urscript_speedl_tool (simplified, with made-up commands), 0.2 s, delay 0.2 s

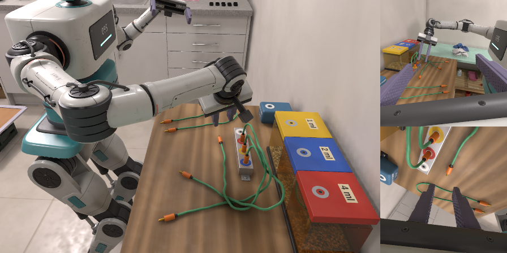R 102 483 721, 6 83 56, -93 25 -26, 36. L -67 297 1147, 10 7 -99, -96 -24 -12, 128. Base. Camera 603, 1 58 82, 100 -1 0

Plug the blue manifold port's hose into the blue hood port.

right: speedl(in_tool([0.035, -0.013, 0.115, -0.17, -0.04, 0.37]), a=5)
right: rq_move(183)
left: speedl(in_tool([0.000, 0.000, 0.000, 0.00, 0.00, 0.00]), a=5)
left: rq_move(0)
set_base([0.000, 0.000, 0.00])
